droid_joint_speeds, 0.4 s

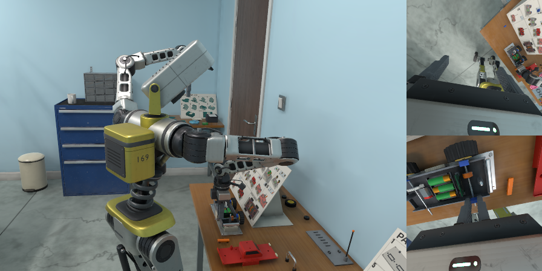R joints 87 38 -125 129 -117 64 -46, 275 -139 69, 0 -1 -100, -58 -82 1, 15. L joints -23 141 40 78 134 -103 22, 420 312 518, 0 0 -100, 0 -100 0, 110. Torso joints 463. Base. Camera -558 -862 721, 68 69 -27, 72 -69 4

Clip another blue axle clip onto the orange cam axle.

[-0.02, 0.01, -0.01, -0.03, -0.02, -0.02, -0.03, 1.00, 0.00, 0.00, 0.00, 0.00, 0.00, 0.00, 0.00, 0.00, 0.000, 0.000, 0.000, 0.000]
